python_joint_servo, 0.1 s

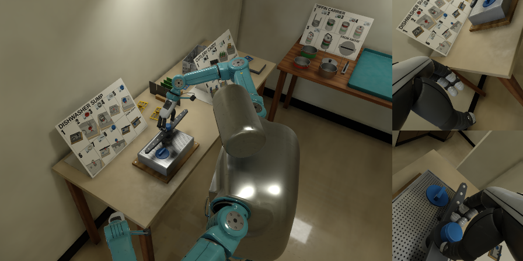R joints 105 76 -111 100 121 -53 -58, 447 -343 148, 0 -1 -100, 38 93 -1, 38, tips 15 20 124, 24 73 125, 7 73 125. L joints 119 73 -124 126 86 -39 2, 418 239 168, 0 0 -100, -64 77 0, 42, tips 15 -19 125, 24 -76 125, 6 -75 125. Torso joints 308. Base. Camera 62 694 1241, 16 -68 -71, -96 -26 4
right.servo_j([1.829, 1.330, -1.937, 1.753, 2.103, -0.917, -1.012])
right.gripper.move(0.038)
right.move_thumb(0.015, 0.020, 0.124)
right.move_index(0.024, 0.073, 0.125)
right.move_middle(0.007, 0.073, 0.125)
left.servo_j([2.080, 1.274, -2.168, 2.201, 1.504, -0.681, 0.033])
left.gripper.move(0.042)
left.move_thumb(0.015, -0.019, 0.125)
left.move_index(0.024, -0.076, 0.125)
left.move_middle(0.006, -0.075, 0.125)
torso.move(0.308)
base.move(0.000, 0.000, 0.000)

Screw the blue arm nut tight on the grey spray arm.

right.servo_j([1.777, 1.182, -1.889, 1.544, 2.266, -1.202, -1.486])
right.move_middle(0.006, 0.074, 0.125)
left.servo_j([2.079, 1.274, -2.169, 2.200, 1.505, -0.679, 0.031])
